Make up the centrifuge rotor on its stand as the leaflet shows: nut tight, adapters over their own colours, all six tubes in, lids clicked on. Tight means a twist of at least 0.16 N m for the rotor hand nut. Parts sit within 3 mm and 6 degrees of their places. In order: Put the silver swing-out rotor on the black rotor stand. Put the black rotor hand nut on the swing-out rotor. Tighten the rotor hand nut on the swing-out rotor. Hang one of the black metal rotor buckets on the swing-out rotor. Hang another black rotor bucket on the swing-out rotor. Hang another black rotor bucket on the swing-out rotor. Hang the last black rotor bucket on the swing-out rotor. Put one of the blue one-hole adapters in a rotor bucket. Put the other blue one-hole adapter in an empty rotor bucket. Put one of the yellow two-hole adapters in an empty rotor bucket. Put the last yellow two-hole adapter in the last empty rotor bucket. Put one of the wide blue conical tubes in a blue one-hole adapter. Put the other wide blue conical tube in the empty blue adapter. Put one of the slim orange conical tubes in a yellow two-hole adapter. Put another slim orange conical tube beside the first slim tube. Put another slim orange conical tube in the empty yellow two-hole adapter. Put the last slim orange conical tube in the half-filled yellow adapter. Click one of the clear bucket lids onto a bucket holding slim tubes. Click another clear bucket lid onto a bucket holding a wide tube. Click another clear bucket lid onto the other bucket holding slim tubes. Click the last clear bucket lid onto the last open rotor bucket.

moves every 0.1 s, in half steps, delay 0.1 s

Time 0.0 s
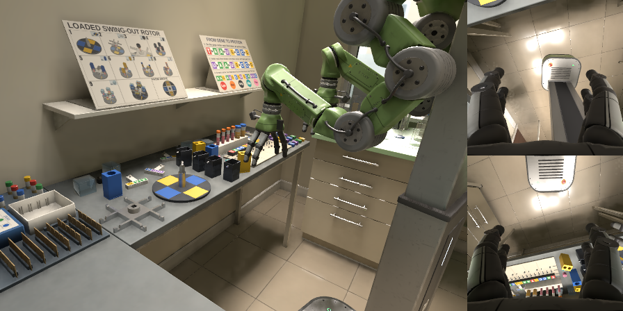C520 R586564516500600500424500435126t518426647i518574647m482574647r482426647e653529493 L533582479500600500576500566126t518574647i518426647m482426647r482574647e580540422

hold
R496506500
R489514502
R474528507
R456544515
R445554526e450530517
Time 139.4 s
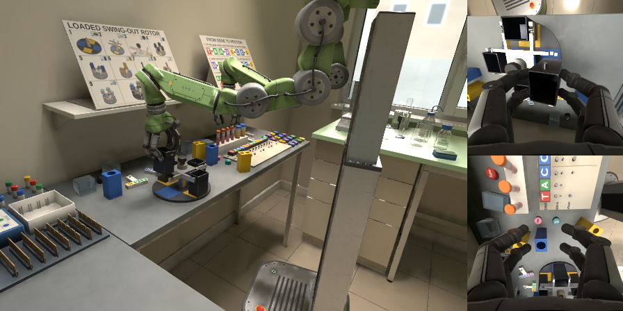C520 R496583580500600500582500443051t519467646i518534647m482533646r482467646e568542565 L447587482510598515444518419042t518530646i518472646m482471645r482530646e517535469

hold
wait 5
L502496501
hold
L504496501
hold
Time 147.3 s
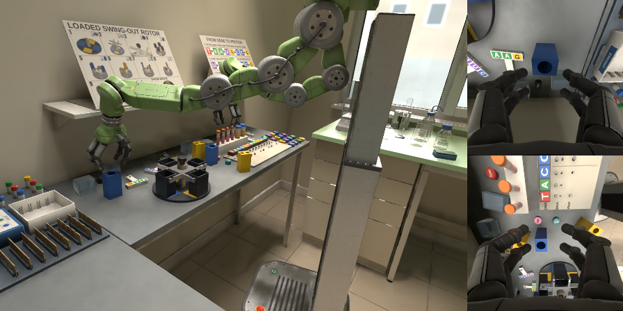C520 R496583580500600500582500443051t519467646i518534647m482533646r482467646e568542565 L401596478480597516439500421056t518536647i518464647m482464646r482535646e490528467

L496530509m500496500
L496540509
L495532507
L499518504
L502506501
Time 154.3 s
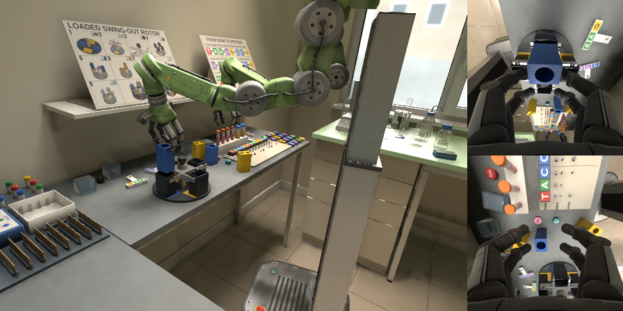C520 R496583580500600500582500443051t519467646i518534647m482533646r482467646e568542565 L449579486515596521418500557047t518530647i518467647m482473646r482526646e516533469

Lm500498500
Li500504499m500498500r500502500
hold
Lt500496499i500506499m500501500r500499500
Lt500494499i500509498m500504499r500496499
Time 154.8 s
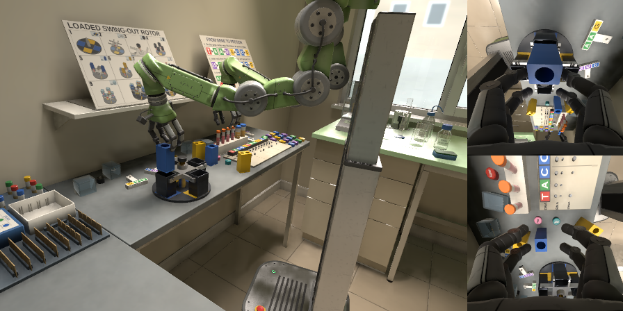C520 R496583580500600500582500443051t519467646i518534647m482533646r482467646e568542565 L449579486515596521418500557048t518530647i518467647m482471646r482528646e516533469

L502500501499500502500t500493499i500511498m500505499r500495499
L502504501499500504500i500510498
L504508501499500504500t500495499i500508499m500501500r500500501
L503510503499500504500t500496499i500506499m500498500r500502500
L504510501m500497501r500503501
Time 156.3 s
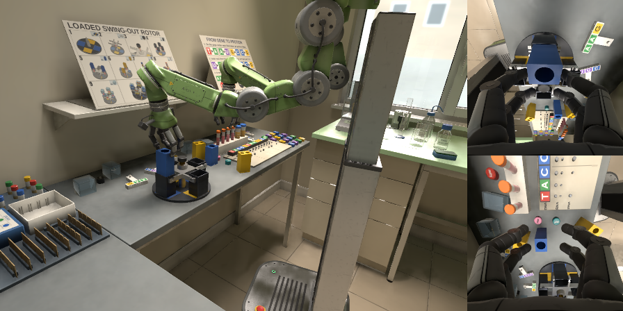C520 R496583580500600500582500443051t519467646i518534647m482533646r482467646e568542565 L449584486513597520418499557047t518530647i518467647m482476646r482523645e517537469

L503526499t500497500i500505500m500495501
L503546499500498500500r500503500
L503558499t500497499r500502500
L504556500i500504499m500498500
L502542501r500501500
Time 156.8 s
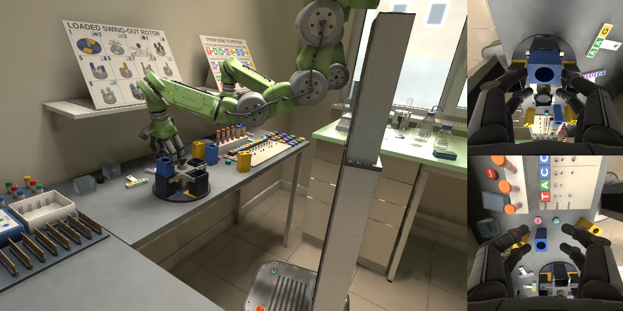C520 R496583580500600500582500443051t519467646i518534647m482533646r482467646e568542565 L449595486513597521417499556048t518530647i518467647m482471646r482528646e518543469

L503530499
L503518499t500496499i500507498m500502499r500499500
Lt500493499i500511498m500506499r500495499
Lt500491498i500513497m500508498r500492498
Lt500492498i500512498m500506499r500494499
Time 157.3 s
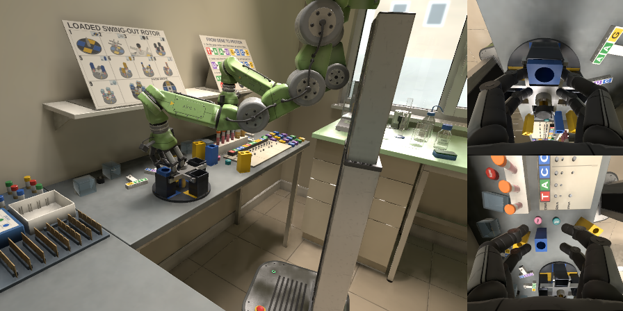C520 R496583580500600500582500443051t519467646i518534647m482533646r482467646e568542565 L449601486513597521417499556047t518530647i518467646m482473646r482526645e518545469

Lt500494499i500509499m500501500r500499500
Lt500495499i500508499m500497501r500503501
R499502497t500501500i500498500m500499500r500501500 L504500501t500497500i500505500m500498501r500502501
R491510490t500506499i500491498m500491499r500508499 Lt500499500i500501500m500501500r500499500
R481520477t500501500i500498500m500498500r500501500 Lt500501500i500499500m500501499r500499499
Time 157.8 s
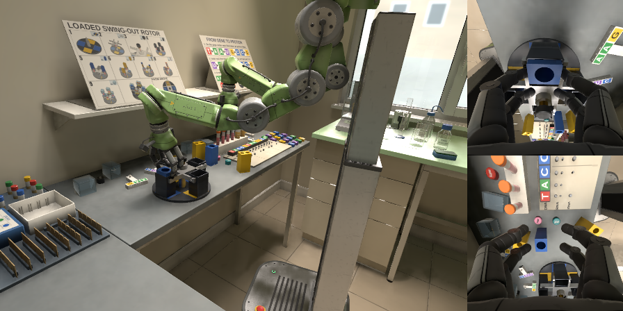C520 R495583580500600500582500443050t519467646i518533647m482533646r482467646e567542565 L449601486513597520417499556047t518530647i518467647m482475646r482524645e519545469

R463534462 Lm500500499r500500499
R452546451t500498501m500503501r500497501 Lt500502500i500498500m500498500r500502500
R452548451 Lt500502500i500498500m500497500r500503500
R460540459 L500496500t500506500i500493500m500491501r500510501
R473526470499500502500 L503486499t500506499i500494499m500490501r500511501
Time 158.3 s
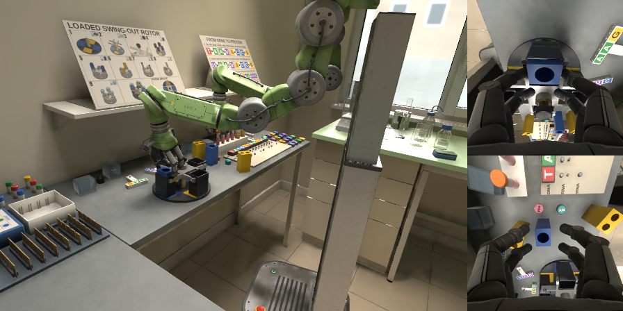C520 R484594569501600500582500443047t519468647i518532647m482532647r482468647e559545562 L449602486513597520417499556053t518533647i518464647m482474645r482525645e519545469

R487514484 L503472499t500503499i500496499m500491501
R496504494 L504458501i500501500m500495501r500506501
R503500499 L504456501
L504466501i500503501
L502478501m500499500
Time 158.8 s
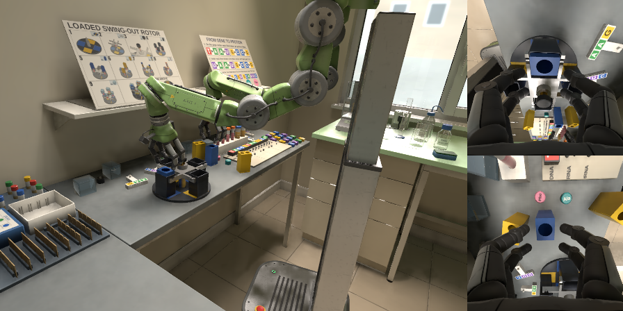C520 R481597566500600500582500443047t519468647i518532647m482532647r482468647e558545562 L449593486512597520417499556060t518537646i518461647m482464646r482536646e518542469

Li500502500
hold
hold
hold
hold
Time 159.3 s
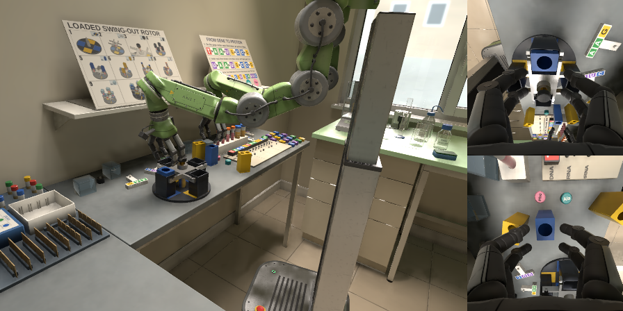C520 R481597566500600500582500443047t519468647i518532647m482532647r482468647e558545562 L449592486513597520417499556058t518537646i518463647m482463646r482536646e518541469

hold
hold
hold
R503500503
hold
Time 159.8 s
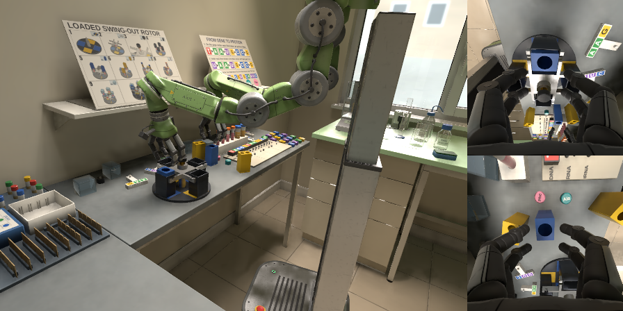C520 R481597566500600500582500443047t519468647i518532647m482532647r482468647e558545562 L449592486513597520417499556058t518537646i518463647m482463646r482536646e518541469

hold
R503498499
hold
R502506501
R502516501
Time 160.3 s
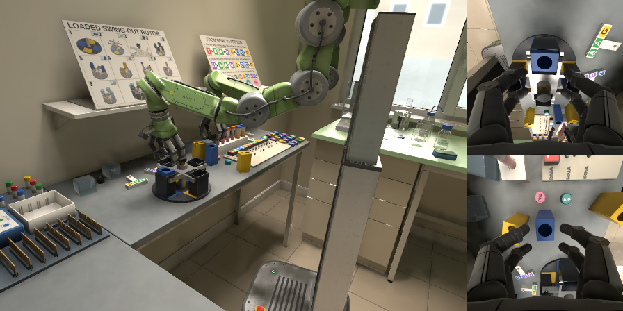C520 R481598566500600500582500443047t519468647i518532647m482532647r482468647e558545562 L449591486513597520417499556058t518537646i518463647m482463646r482536646e518541469

R502530501
R502540501
R504536501
R504524501
R503512499
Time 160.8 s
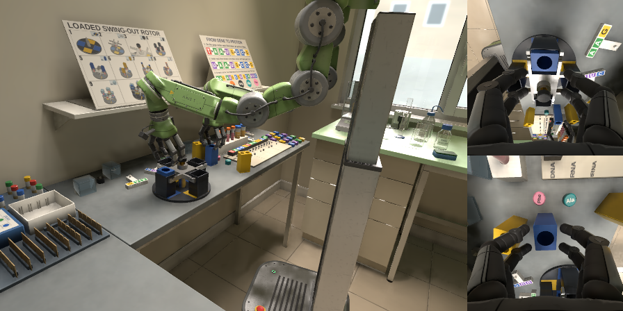C520 R481606566500600500582500443047t519468647i518532647m482532647r482468647e558548562 L449592486513597520417499556058t518537646i518463647m482463646r482536646e518541469

hold
hold
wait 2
Rt500504500i500496500m500495500r500504500
Rt500505500i500495500m500494500r500510500
Rt500505500i500495500r500505500
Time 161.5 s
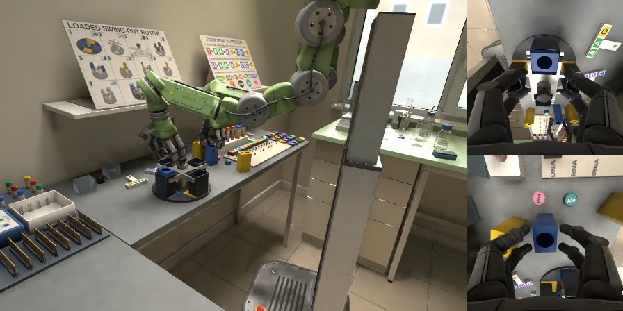C520 R481607566500600500582500443042t519471647i518529647m482529647r482471647e558548562 L449592486513597520417499556058t518537646i518463647m482463646r482536646e518541469

Rt500505500i500495500m500494500r500505500
Rt500505500i500495500m500499500r500501500
Rt500506499i500492498m500491498r500509498
Rt500514495i500480493m500479492r500522492
Rt500522491i500468486m500467486r500533486
Rt500522491i500468486m500467485r500533485
Rr500532486
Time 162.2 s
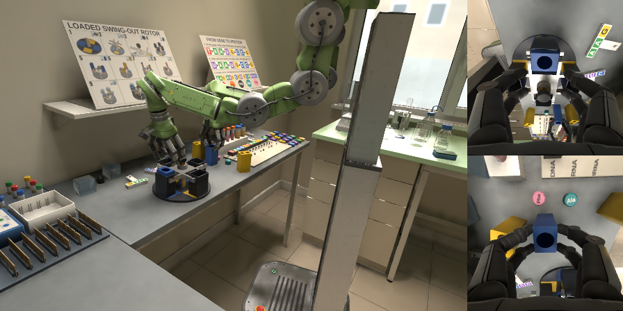C520 R481607566500600500582500443032t519476646i518525646m482525646r482476646e558548562 L449591486513597520417499556058t518537646i518463647m482463646r482536646e518541469

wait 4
R503492499
R502478494500506500500
R498464482500518500500
R492450454500538500500
R488442427500554500500
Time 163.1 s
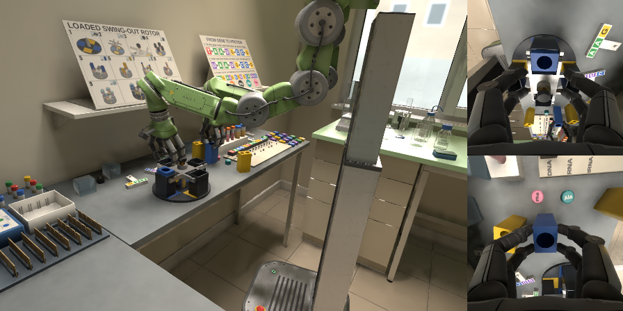C520 R481602563500600500576500435032t519476646i518525646m482525646r482476646e557545560 L449591486513597520417499556058t518537646i518463647m482463646r482536646e518541469

R485438417500566500500
R483440416498574499500
R484444419498576499500
R487446422500574500500
R487446424500576500500
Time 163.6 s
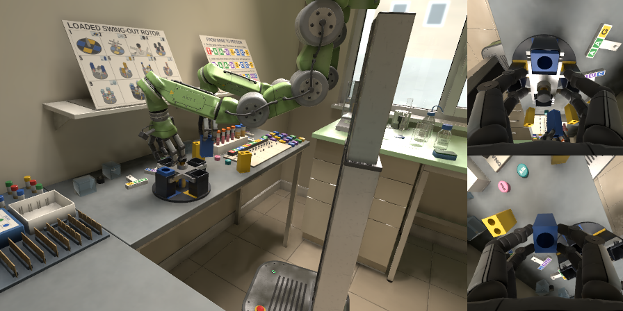C520 R476586541500600500522500403032t519476646i518525646m482525646r482476646e551534553 L449592486513597520417499556058t518537646i518463647m482463646r482536646e518541469

R487446422497576501500
R485450417497572501500
R486462420498566499500
R489488434500554500500
R493514452499540502500
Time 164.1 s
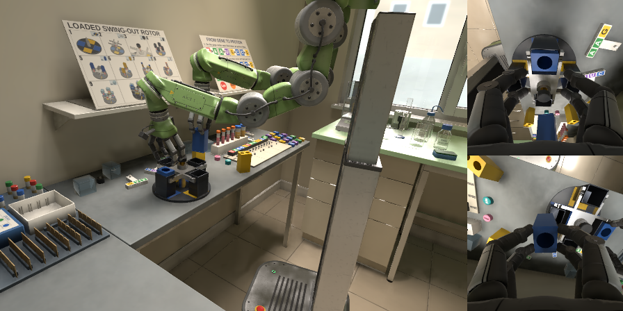C520 R472575520500600500459500409032t519476646i518525646m482525646r482476646e544522543 L449592486513597520417499556058t518537646i518463647m482463646r482536646e518541469

R498526478497526501500
R501522496497516501500
R503510503
hold
R504498501
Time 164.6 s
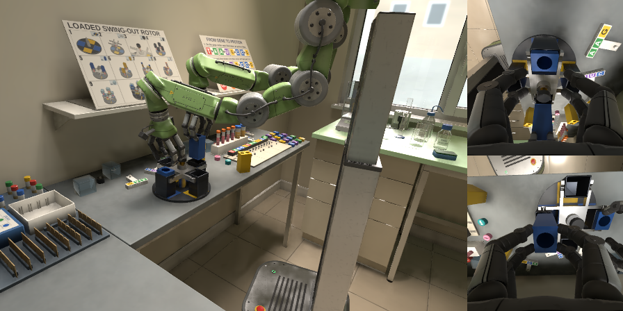C520 R470580515500600500443500418032t519476646i518525646m482525646r482476646e543524542 L449592486513597520417499556058t518537646i518463647m482463646r482536646e518541469

hold
hold
hold
hold
hold
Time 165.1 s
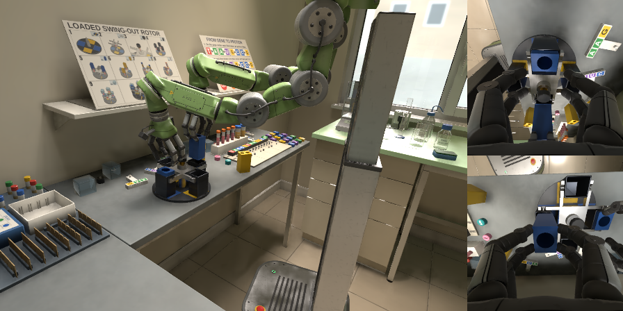C520 R471580515500600500443500418032t519476646i518525646m482525646r482476646e543524542 L449592486513597521417499556058t518537646i518463647m482463646r482536646e518541469

hold
R503502503
R503506503
R504508506
R504508506
R503508503
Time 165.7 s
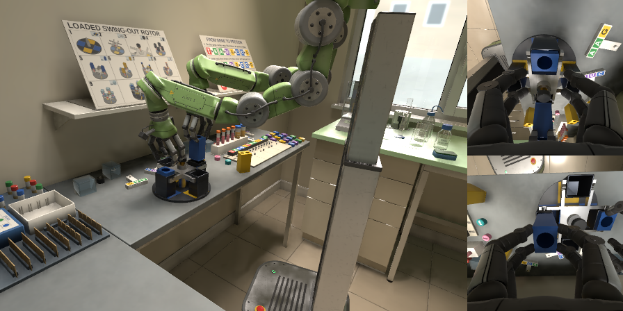C520 R471582516500600500443500418032t519476646i518525646m482525646r482476646e543525543 L449592486513597521417499556058t518537646i518463647m482463646r482536646e518541469

R503510503
R502510501500500500500
R502510501
R504508501
R504504501
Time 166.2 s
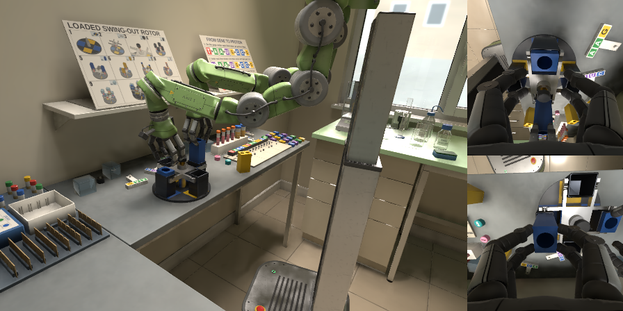C520 R471585516500600500443500418032t519476646i518525646m482525646r482476646e543526543 L449592486513597521417499556058t518537646i518463647m482463646r482536646e518541469

hold
hold
hold
hold
R502510501
